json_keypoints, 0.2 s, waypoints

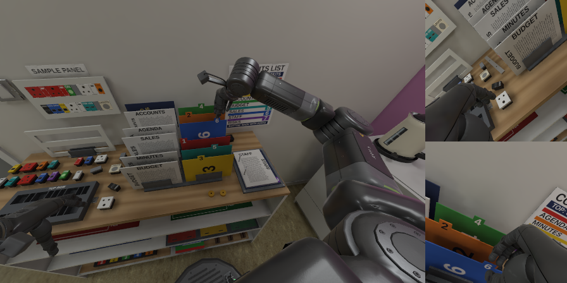R 527 -262 278, 15 14 -98, 93 -35 9, 13, tips 15 32 124, 21 60 125, 4 61 125, -12 61 121, -27 63 109. L 360 268 143, 0 0 -100, -94 34 0, 96, tips 15 12 123, 21 -106 124, 4 -106 125, -13 -107 122, -28 -104 102. Base. Camera 76 -34 579, 67 -31 -67, -41 -91 1
{"right": {"points": [508.4, -278.8, 395.0, 511.3, -255.7, 276.1, 542.2, -267.4, 279.2], "thumb": [15.2, 32.4, 124.2], "index": [20.9, 60.4, 125.0], "middle": [4.1, 60.8, 125.1], "ring": [-12.3, 61.2, 121.3], "little": [-27.2, 63.3, 109.0]}, "left": {"points": [360.0, 268.3, 263.0, 305.4, 288.1, 143.0, 414.4, 248.5, 143.0], "thumb": [15.1, 12.0, 123.1], "index": [21.1, -105.7, 124.2], "middle": [4.0, -106.2, 125.3], "ring": [-12.5, -106.9, 121.5], "little": [-28.1, -104.4, 102.2]}, "base": [0.0, 0.0, 0.000]}

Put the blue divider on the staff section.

{"right": {"points": [524.7, -209.8, 392.6, 542.8, -213.3, 272.9, 574.1, -217.7, 282.3], "thumb": [15.2, 32.1, 123.7], "index": [20.9, 60.7, 124.9], "middle": [4.1, 60.6, 125.0], "ring": [-12.3, 60.6, 121.3], "little": [-27.1, 62.7, 109.0]}, "left": {"points": [359.8, 268.4, 263.0, 305.4, 288.1, 142.9, 414.4, 248.5, 143.0]}, "base": [0.1, -0.6, 0.000]}
